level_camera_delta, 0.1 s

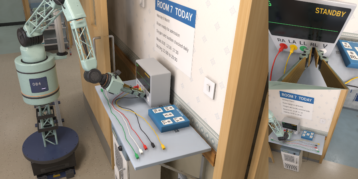R 26 821 1528, 81 51 28, 33 0 -94, 12. Camera 883, -1 46 89, 100 2 0

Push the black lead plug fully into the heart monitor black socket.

R508500502500500498488
